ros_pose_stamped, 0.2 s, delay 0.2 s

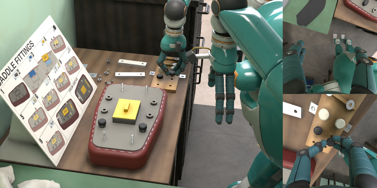R 336 -274 52, 1 -1 -100, -96 -28 0, 15, tips 0 -16 145, 12 16 146, -12 16 146. L 300 249 291, 0 0 -100, 0 -100 0, 126, tips 0 75 145, 12 -74 147, -12 -74 147. Base. Camera 543 1144 912, -6 -83 -56, -100 6 1
right_pose: {position: {x: 0.3359, y: -0.2738, z: 0.0520}, orientation: {x: 0.800, y: -0.601, z: 0.004, w: 0.001}}
right_gripper: {position: 0.0149}
right_thumb: {thumb_x: 0.0000, thumb_y: -0.0160, thumb_z: 0.1450}
right_index: {index_x: 0.0115, index_y: 0.0157, index_z: 0.1464}
right_middle: {middle_x: -0.0115, middle_y: 0.0164, middle_z: 0.1460}
left_pose: {position: {x: 0.3004, y: 0.2494, z: 0.2905}, orientation: {x: 1.000, y: 0.000, z: 0.001, w: 0.001}}
left_gripper: {position: 0.1261}
left_thumb: {thumb_x: 0.0000, thumb_y: 0.0751, thumb_z: 0.1454}
left_index: {index_x: 0.0115, index_y: -0.0741, index_z: 0.1465}
left_middle: {middle_x: -0.0115, middle_y: -0.0741, middle_z: 0.1465}
base: {forward: 0.0000, left: 0.0000, turn_left: 0.000}

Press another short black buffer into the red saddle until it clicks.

right_pose: {position: {x: 0.3612, y: -0.2003, z: 0.1085}, orientation: {x: 0.800, y: -0.600, z: 0.004, w: 0.002}}
right_gripper: {position: 0.0000}
right_thumb: {thumb_x: 0.0000, thumb_y: -0.0092, thumb_z: 0.1425}
right_index: {index_x: 0.0115, index_y: 0.0102, index_z: 0.1444}
right_middle: {middle_x: -0.0115, middle_y: 0.0108, middle_z: 0.1445}
left_pose: {position: {x: 0.3007, y: 0.2498, z: 0.2908}, orientation: {x: 1.000, y: 0.000, z: 0.001, w: 0.001}}
base: {forward: -0.0002, left: 0.0000, turn_left: 0.000}
